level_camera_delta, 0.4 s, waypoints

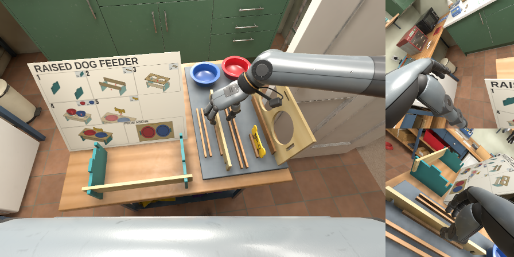R 94 522 341, -1 100 -2, -99 -1 -14, 34, tips 17 22 123, 26 72 124, 6 72 124, -13 40 67. L -501 290 350, 0 100 0, 70 0 -71, 96, tips 17 13 122, 29 -106 123, 6 -107 125, -18 -107 121. Base. Head 0 60. Camera 624, 0 86 50, 100 0 0

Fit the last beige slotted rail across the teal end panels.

R500503500500500500499t500502500i500499500m500498500r500500500 L500500500 B500500500
